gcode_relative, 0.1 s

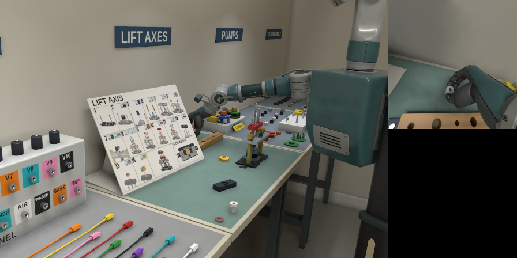R 756 11 32, -2 17 -98, 100 9 -1, 15, tips 14 31 124, 24 61 125, 6 60 125, -9 40 58, -21 40 53. Base. Camera -512 930 504, 78 -57 -27, -58 -81 5

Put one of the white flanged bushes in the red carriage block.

G91 G1 X-6.4 Y-0.2 Z14.1 A0.0 B0.0 C-5.0 S0.0
M100 (thumb) 0.3 -1.1 0.2
M100 (middle) 0.1 0.9 1.2
